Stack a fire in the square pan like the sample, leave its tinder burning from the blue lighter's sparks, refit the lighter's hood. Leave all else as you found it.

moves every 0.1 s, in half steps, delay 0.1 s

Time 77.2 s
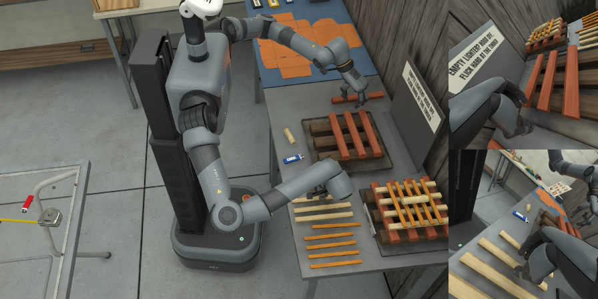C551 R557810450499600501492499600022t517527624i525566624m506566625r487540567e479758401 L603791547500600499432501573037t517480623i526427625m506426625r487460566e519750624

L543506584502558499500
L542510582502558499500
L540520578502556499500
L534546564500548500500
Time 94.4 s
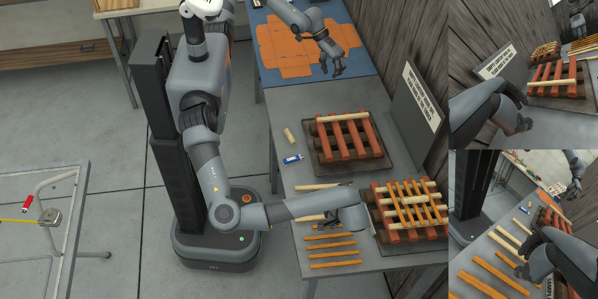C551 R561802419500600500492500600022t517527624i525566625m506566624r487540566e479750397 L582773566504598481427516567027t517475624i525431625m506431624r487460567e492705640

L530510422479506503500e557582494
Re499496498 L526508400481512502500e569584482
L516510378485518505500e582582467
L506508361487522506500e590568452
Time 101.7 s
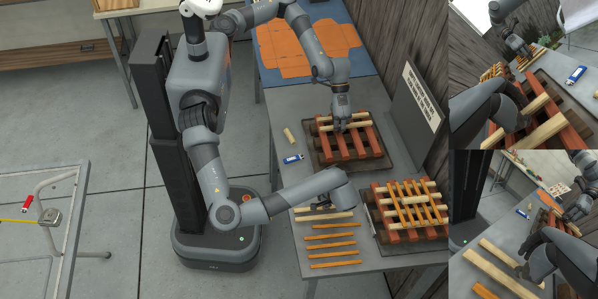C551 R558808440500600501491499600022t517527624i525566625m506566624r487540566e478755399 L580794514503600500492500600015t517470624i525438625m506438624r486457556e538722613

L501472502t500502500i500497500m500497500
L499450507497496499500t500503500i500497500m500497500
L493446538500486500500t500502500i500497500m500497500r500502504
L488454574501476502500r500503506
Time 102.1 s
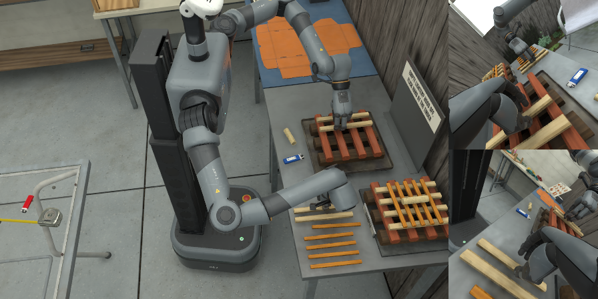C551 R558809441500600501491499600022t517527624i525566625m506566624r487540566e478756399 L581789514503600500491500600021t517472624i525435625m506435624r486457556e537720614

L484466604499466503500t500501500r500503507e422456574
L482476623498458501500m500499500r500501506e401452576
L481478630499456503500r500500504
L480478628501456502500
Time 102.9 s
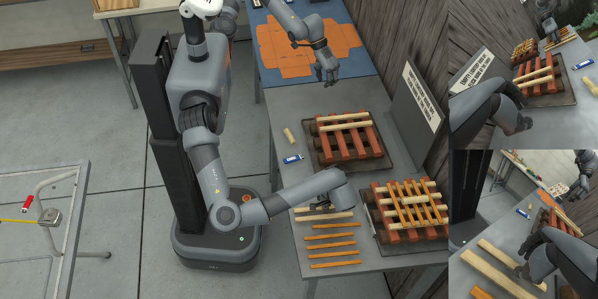C551 R558809441500600501491499600022t517527624i525566625m506566624r487540566e478756399 L574776562501600500439501579025t517474624i525433625m506432624r487460566e496701639

L497496532
hold
L500500500500500500500
L500500500
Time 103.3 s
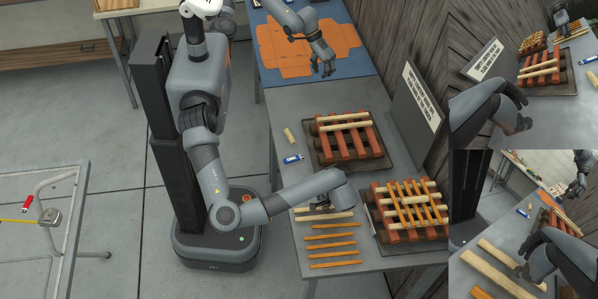C551 R558809441500600501491499600022t517527624i525566625m506566624r487540566e478756399 L572775570501600500432500573025t517474624i525433625m506432624r487460567e489698639

hold
hold
R501510502
R502522504
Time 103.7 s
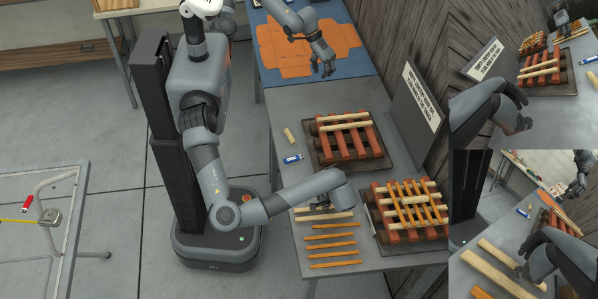C551 R558809441500600501491499600022t517527624i525566625m506566624r487540566e478756399 L572775570501600500432501573025t517474624i525433625m506432624r487460567e488698639

R501528502501500502500
R501528502
R500522500
R498514501t500504500i500497500m500498500
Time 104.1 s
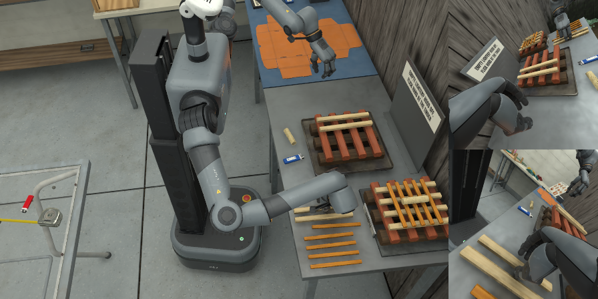C551 R559814441499600501491499600022t517527624i525566625m506566624r487540566e479758401 L572775570501600500432501573025t517474624i525433625m506432624r487460567e488698639

R500506500t500506500i500495500m500496500
R499504498t500506500i499495500m500496500
Rt500505500i499494500m500495500
R499500498t500504499i500498500m500499500
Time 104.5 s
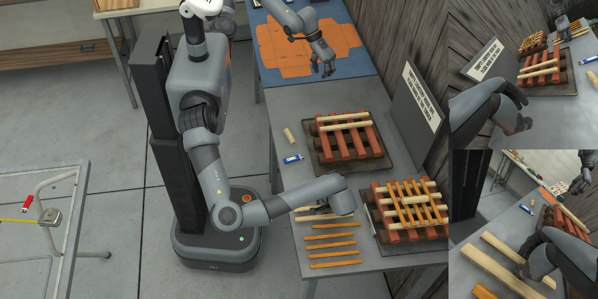C551 R558817441499600501491499600016t517531624i525563625m506563625r487540566e479759401 L572775570501600500432501573025t517474624i525433625m506432624r487460567e488698639

R500494500t501508497i500496498m500498498r500500499
R500486500t502513496i500495498m500496498r500500497
R500468500t502513496i500494498m500495498
R502450504i499493498r500500497
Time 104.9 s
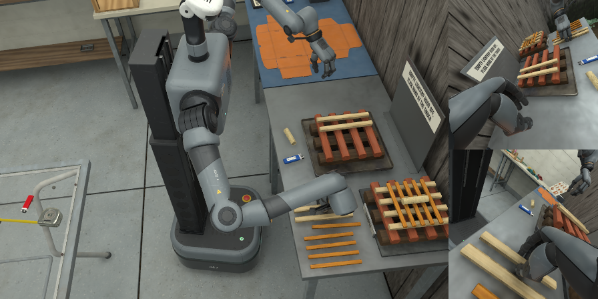C551 R558815441499600501491499600014t517532624i525562625m506563624r487540565e479758401 L572775570501600500432501573025t517474624i525433625m506432624r487460567e488698639

R507436515m500494498r500500497
R514432531r500500497
R529446557r500500497
R542460582
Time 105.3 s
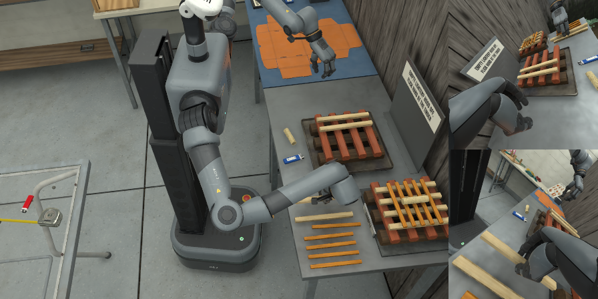C551 R561801445500600501491499600013t517533624i525562625m506562624r487540561e483755400 L572775570501600500432501573025t517474624i525433625m506432624r487460567e489698639

R551468600m500495498r500501497
R554470607
R556470611
R556472611r500501499e579496556
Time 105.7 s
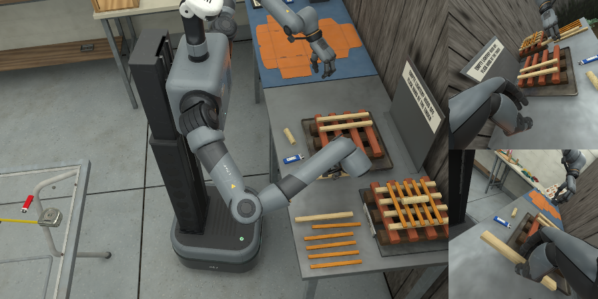C551 R570795464499600501491499600013t517533624i525562625m506562624r487541558e495757407 L573775570501600500432501573025t517474624i525433625m506432624r487460567e489698639

R554472612e577490561
R553472610
R554472607501502497500
R550476598
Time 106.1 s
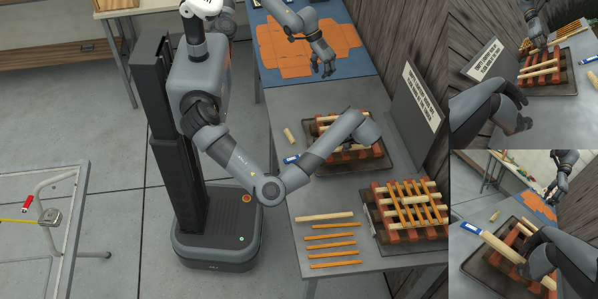C551 R584788491498600501491499600013t517533624i525562625m506562624r487542557e516754425 L573775570501600500432501573025t517474624i525433625m506432624r487460567e488698639

R534496570
R518514540
R507516515
hold
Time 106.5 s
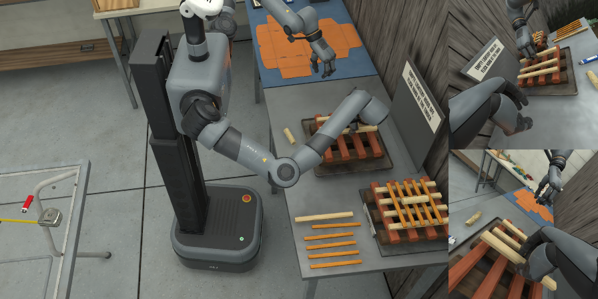C551 R590788504499600501492499600013t517533624i525562625m506562624r487542557e522753433 L573775571501600500432501573025t517474624i525433625m506432624r487460567e488698639

hold
hold
R501508497
R501514493500498500500
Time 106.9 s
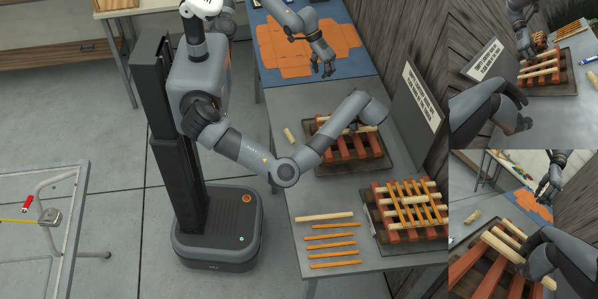C551 R590789504500600501492499600013t517533624i525562625m506562624r487542557e522754434 L572775570501600500432501573025t517474624i525433625m506432624r487460567e488698639

R501516493
R501514497
R500516500
R500516500t501509497i500495498m500496498r500501500
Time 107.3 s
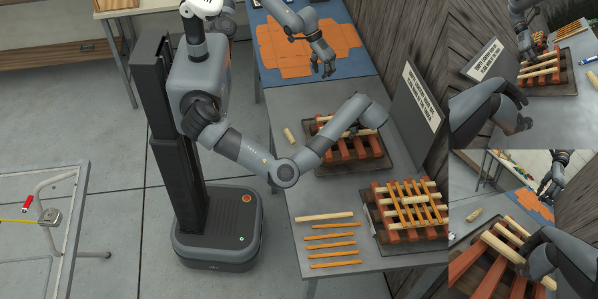C551 R590792503499600501491499600013t517533624i525562625m506562624r487542557e521754434 L573775570501600500432501573025t517474624i525433625m506432624r487460567e488698639

R500510500t500503499i500498499m500499499
R500504500t500499500i500501500m500501500r500499500
Rt500499500i500502500m500502500r500499500
R498496501t500499500i500502500m500502500
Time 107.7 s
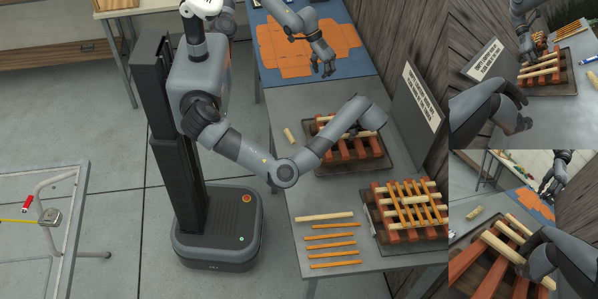C551 R591794503500600501491499600016t517531624i525563625m506563624r487542557e521755434 L572775570501600500432501573025t517474624i525433625m506432624r487460567e488698639

R500474500t500498500i500503500m500503500
R497452493t500498500
R482458462t500498500m500501500r500500502
R468480427r500499505
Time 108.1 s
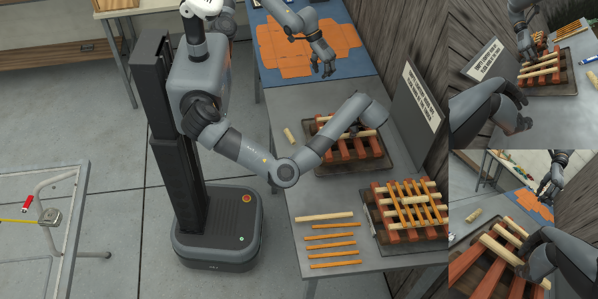C551 R590789503500600501491499600021t516529624i525566625m506566624r487542557e521754433 L573775570501600500432501573025t517474624i525433625m506432624r487460567e488698639

R458504398r500499507
R452520386501502502500t500499500e435508420
R448526383r500500505
R446526384
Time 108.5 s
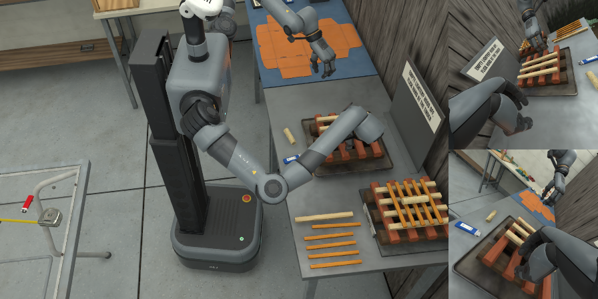C551 R582788483500600501492499600022t516528624i525567625m506566624r487540563e510755418 L572775570501600500432501573025t517474624i525433625m506432624r487460567e488698639

R446526384498500501500
R448526383
R447526381
R448528383
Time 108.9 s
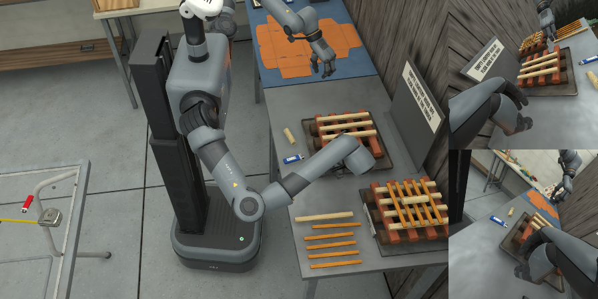C551 R570794458500600501492499600022t516528624i525567625m506566624r487541566e493755405 L572775570501600500432501573025t517474624i525433625m506432624r487460567e488699639

R452538392501502502500
R460548408
R475554441
R491550476498500501500
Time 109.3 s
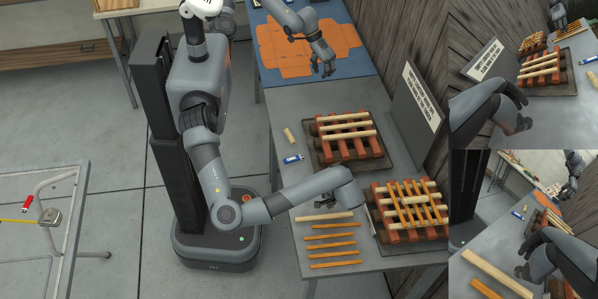C551 R559803433500600502493498600022t516528624i525567625m506566624r487541566e477754398 L572775570501600500432501573025t517474624i525433625m506432624r487460567e488699639

R498532496
hold
hold
hold
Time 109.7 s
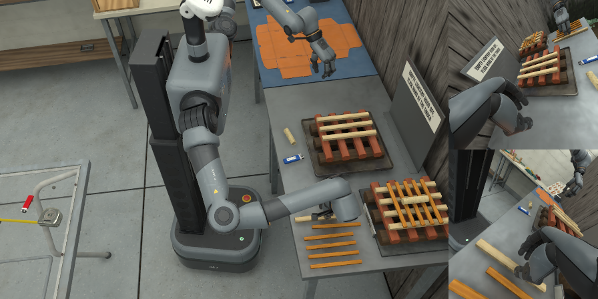C551 R559809432499600501493499600022t516528624i525567625m506566624r487541566e477755398 L573775570501600500432501573025t517474624i525433625m506432624r487460567e488699639

R499512498
R499524498
R500530500
R501526502
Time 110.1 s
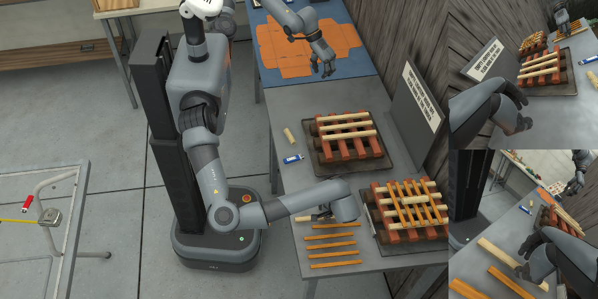C551 R558812432499600501493499600022t516528624i525567625m506566624r487541566e477756399 L572775570501600500432501573025t517474624i525433625m506432624r487460567e488699639

R500520500
R499514498t500503500i500497500m500498500
R499508498t500505500i499495500m500496500
R500504500t500505500i499495500m500496500
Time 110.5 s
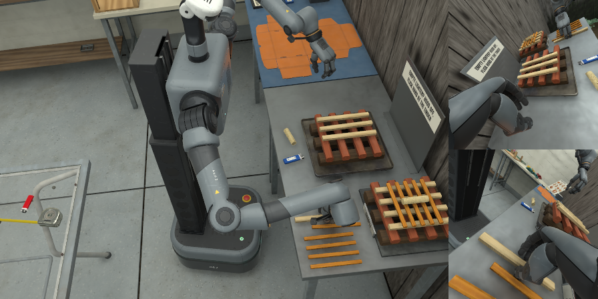C551 R559816432499600501493499600022t516528624i525566625m506566624r487541566e478758400 L572775570501600500432501573025t517474624i525433625m506432624r487460567e488699639

R500502500t500505500i499494500m500496500
Rt501502499i500498499m500501500
R500496500t501506498i500497499m500499499r500500499
R500488500t501511497i500495498m500496498r500500497
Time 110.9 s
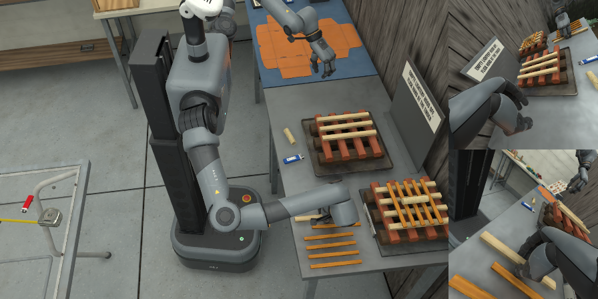C551 R559816432499600501493499600016t516531624i525562625m506563624r487541566e478758400 L572775570501600500432501573025t517474624i525433625m506432624r487460567e488699639

R500470500t501512496i500494498m500495498
R503456505r500500497
R512452521i499493498m500495498r500500497e511482495
R521456541t502511497
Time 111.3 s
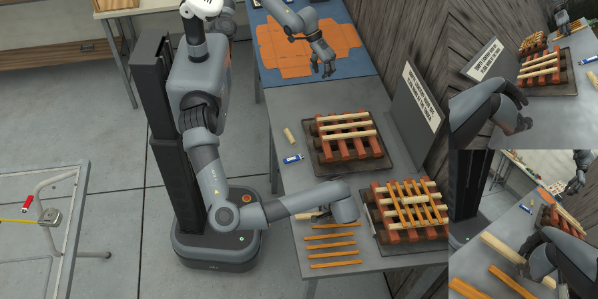C551 R559811432499600501493499600014t516532623i525562625m506563624r487541563e477756399 L572775570501600500432501573025t517474624i525433625m506432624r487460567e488699639

R535462567r500500497
R546464586
R551462597r500501497
R553462601
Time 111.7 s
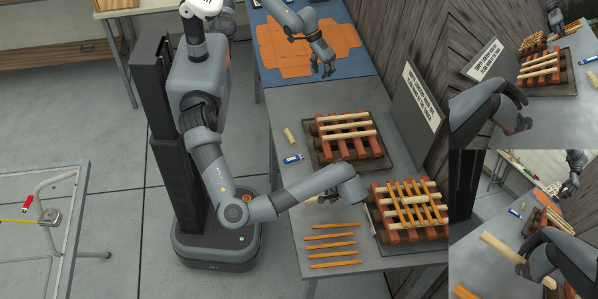C551 R566802445499600501493499600014t516532623i525562625m506563624r487541560e486756402 L572775570501600500432501573025t517474624i525433625m506432624r487460567e488698639

R556462602
R556462602r500501498
R554460603
R553462601
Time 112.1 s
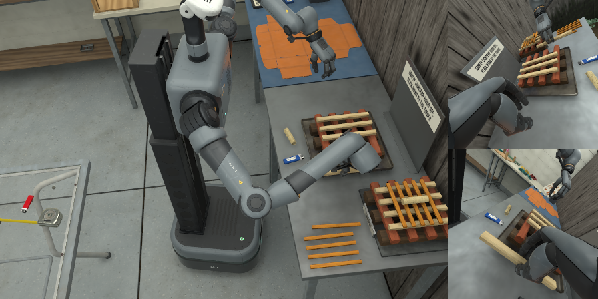C551 R578794467499600501493499600014t516532623i525562625m506563624r487542557e502756411 L572775570501600500432501573025t517474624i525433625m506432624r487460567e488698639

R551464597
R545468589499498498500
R531490563
R518512534
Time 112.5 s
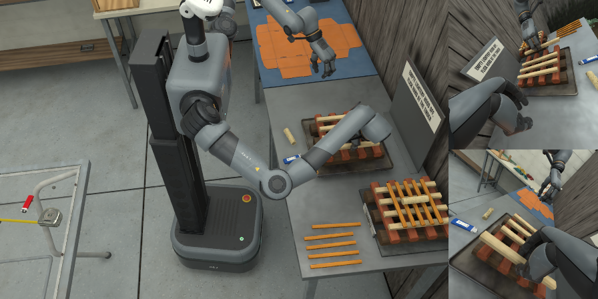C551 R589787488499600500492500600014t516532623i525562625m506563624r486542556e517753425 L573775570501600500432501573025t517474624i525433625m506432624r487460567e488698639

R506514513
hold
R499500498502500499500
hold
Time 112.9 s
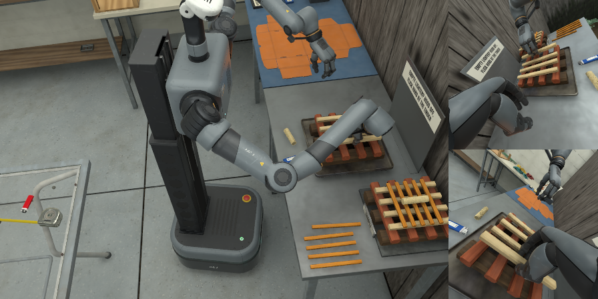C551 R591788492499600500492500600014t516532623i525562625m506563624r486542556e519753429 L572775570501600500432501573025t517474624i525433625m506432624r487460567e488698639

R500502500
R499514498
R500526496502502499500
R500526496
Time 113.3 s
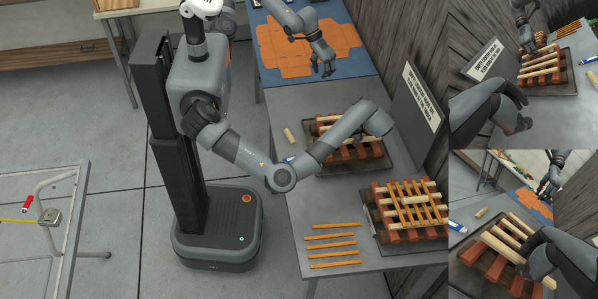C551 R591790492499600501492499600014t516532623i525562625m506563624r486542556e519754429 L572775570501600500432501573025t517474624i525433625m506432624r487460567e488698639

R499520498t501508498i500495498m500496499
R500512500t500503500i500498500m500499500
R500506500t500499500i500501500m500501500
R500502500t500499500i500502500m500502500
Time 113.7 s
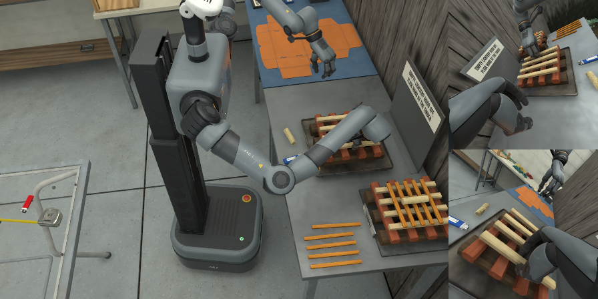C551 R591794492500600502493498600014t516532623i525562625m506562624r486542556e518756429 L572775570501600500432501573025t517474624i525433625m506432624r487460567e488698639

R500496500t500499500i500502500m500502500
R500474500t500499500i500502500m500502500
R497454495
R489460467i500502500m500499500r500499502e491482471
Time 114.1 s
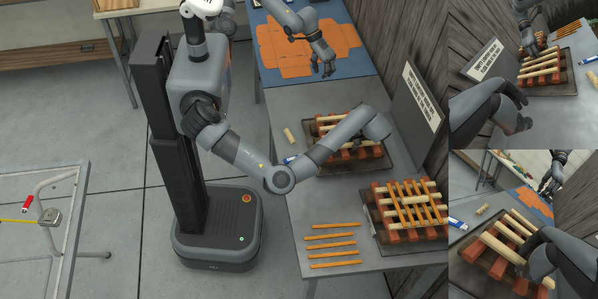C551 R591792492500600502493498600018t516530624i525564625m506565624r486542556e518755429 L573775570501600500432501573025t517474624i525433625m506432624r487460567e488698639

R478478433t501499500m500500501r500499505
R467502405501502502500t501498500r500498508
R462520390m500501500
R462526385500502500500r500499505
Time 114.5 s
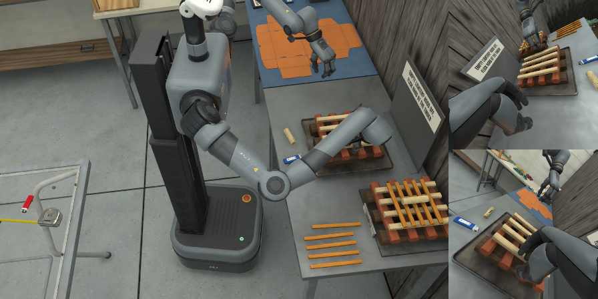C551 R586788476500600502494498600021t517528624i525566625m506565625r487540563e509754416 L572775570501600500432501573025t517474624i525433625m506432624r487460567e488698639

R461526386500502500500
R461526386r500500502
R461526386498502501500
R462526385498504501500
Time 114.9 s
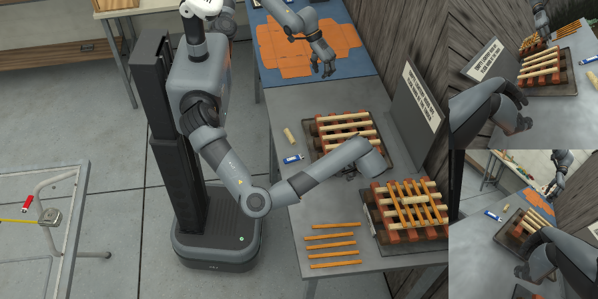C551 R578793452500600502495498600022t517528624i525566625m506566624r487540566e496754406 L572775570501600500432501573025t517474624i525433625m506432624r487460567e488698639

R462530388
R464540398501502502500e457490474
R471550412
R482552447
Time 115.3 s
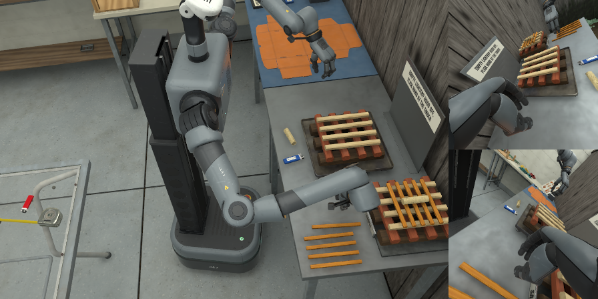C551 R570801429500600502497498600022t517528624i525566625m506566624r487540567e486753400 L572775570501600500432501573025t517474624i525433625m506432624r487460567e488698639

R493548479
R499530498
hold
hold
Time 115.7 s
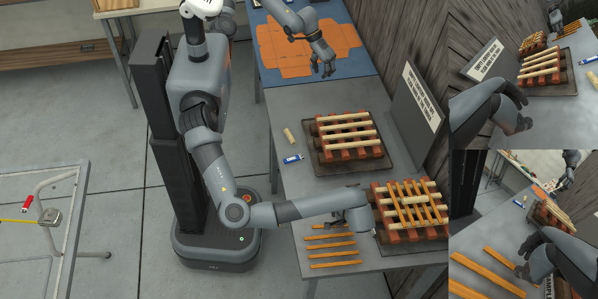C551 R568809424499600502497498600022t517528624i525566625m506566624r487540567e485755401 L573775570501600500432501573025t517474624i525433625m506432624r487460567e488698639

R500498500
hold
hold
R499514498
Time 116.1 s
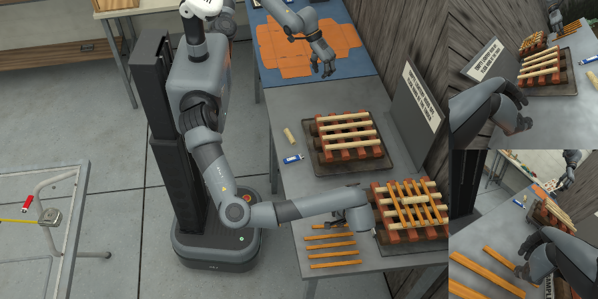C551 R568809424500600502497498600022t517528624i525566625m506566624r487540567e486755401 L572775570501600500432501573025t517474624i525433625m506432624r487460567e488698639

R499528498497500499500
R500536500
R500532500
R500524500
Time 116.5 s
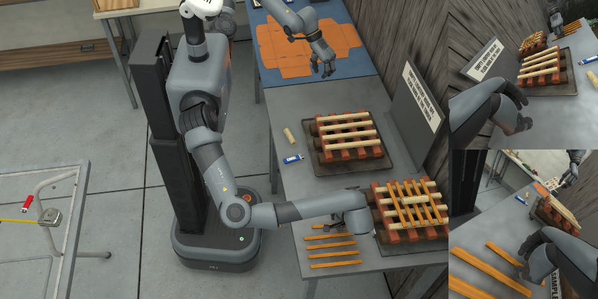C551 R568816424500600501497499600022t517528624i525566625m506566624r487540567e486757402 L572775570501600500432501573025t517474624i525433625m506432624r487460567e488698639

R500516500
hold
hold
hold
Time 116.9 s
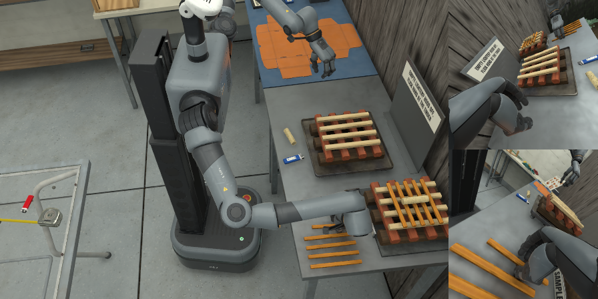C551 R568817424500600501497499600022t517527623i525566625m506566624r487540567e486757403 L572775570501600500432501573025t517474624i525433625m506432624r487460567e488698639

R499506498t500503500i500497500m500497500
Rt500505500i499495500m500495500
R497506499503502501500i499494500
Rt500505500i499494500m500495500
Rt500505500i499494500m500495500
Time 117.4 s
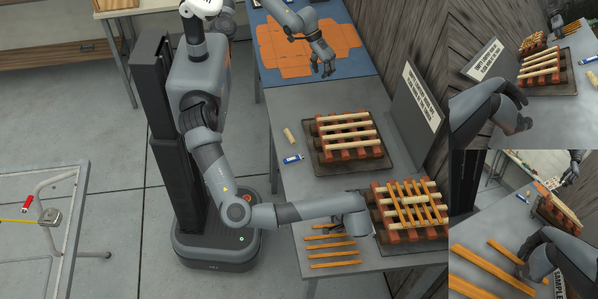C551 R568817423500600501498499600014t516530624i525561625m506561624r487540567e486757403 L572775570501600500432501573025t517474624i525433625m506432624r487460567e488698639

R498506505t500505500i499494500m500495500
R496506526t500506500i499493500m500495500
R493508552t501505499i500498499m500499500
R491508577t502509497i500498498m500499498r500500498
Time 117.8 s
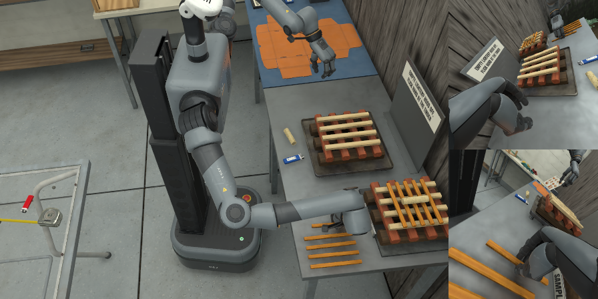C551 R568817428500600501498499600009t516530625i524555626m506556625r487540567e485758403 L572775570501600500432501573025t517474624i525433625m506432624r487460567e488698639

R489508591t502510497m500499498r500500497
R489508582t502511497i500495499m500496499r500500497
R493506561t501508498i500496499m500497499
R495506533t500502500i500498500m500499500r500500501
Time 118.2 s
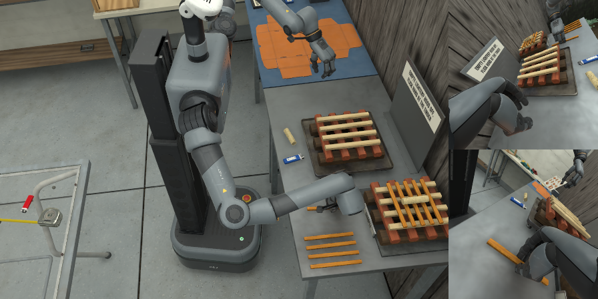C551 R566817444500600501498499600008t516532624i524556625m506557625r487540563e484761404 L572775570501600500432501573025t517474624i525433625m506432624r487460567e488698639

R498504514t500499500i500501500m500501500r500500502
Rt500499500i500502500m500502500
R499500503t500499500i500503500m500503500
R497482499t500498500i500503500m500503500
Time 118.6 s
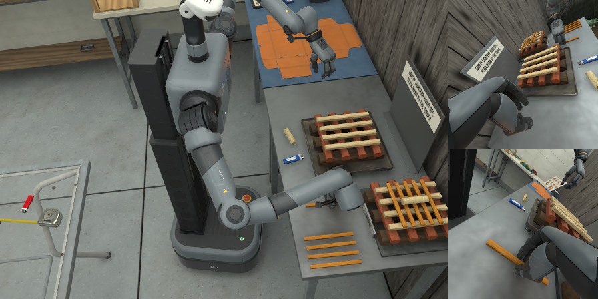C551 R566817446500600501498499600012t516530624i524558625m506559625r487540565e484762405 L572775570501600500432501573025t517474624i525433625m506432624r487460567e488698639

R498464492500498500500t501495500i501507500m500506500
R494460468t501498500r500500501e493474481
R489468439500498500500t501502499i500502499m500501500
R484478413500496500500m500499500
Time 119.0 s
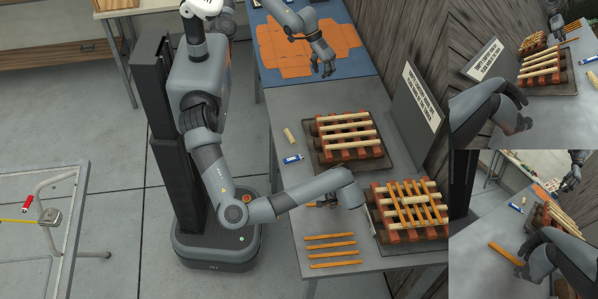C551 R565810441500600501497499600021t517527624i525564625m506564625r487540566e483759402 L572775570501600500432501573025t517474624i525433625m506432624r487460567e488698639

R482488398500494500500i500499500m500499500
R484492397
R485494410501496502500t500501500
R489506439
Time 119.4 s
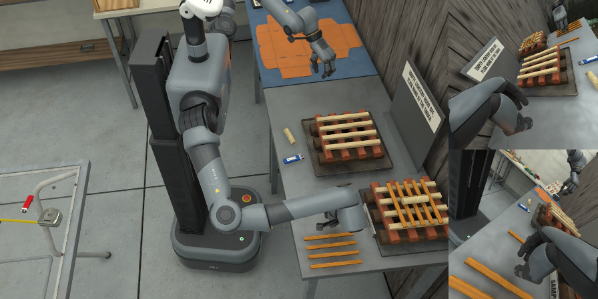C551 R561807418500600502494498600017t517530623i525563625m506563625r487540566e479753398 L572775570501600500432501573025t517474624i525433625m506432624r487460567e488699639

R493516466
R496516486
L500500500
hold
